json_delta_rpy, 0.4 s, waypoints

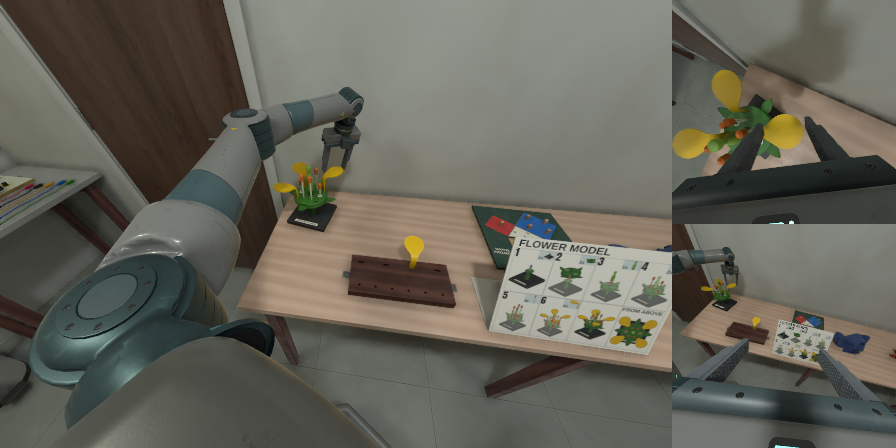R 352 -359 1479, 63 46 -62, 60 -80 2, 128. L 735 567 1052, 3 27 -96, 90 -43 -9, 76. Base. Head 39 44. Camera 118 52 1514, 55 46 -70, 63 -77 0

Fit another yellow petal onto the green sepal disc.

{"right": {"position": {"x": 0.2, "y": -0.1, "z": -0.1}}, "left": {"position": {"x": 1.3, "y": -0.9, "z": -2.3}, "grip": 0.53}}
